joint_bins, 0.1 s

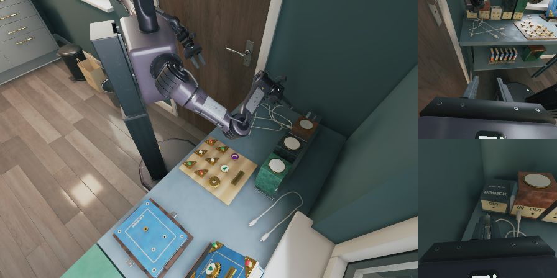R joints 48 33 -54 89 -36 -91 -63, 650 -252 90, 60 -57 -56, -68 -73 1, 12. L joints 51 110 -83 135 -20 29 -131, 330 227 110, 28 -77 -57, -94 -34 0, 40. Torso joints 677. Base. Camera -18 -829 835, 21 56 -80, 94 -35 0

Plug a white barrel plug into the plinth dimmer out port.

130 122 128 117 133 121 131 1 128 128 128 128 128 128 128 92 128 128 128 128
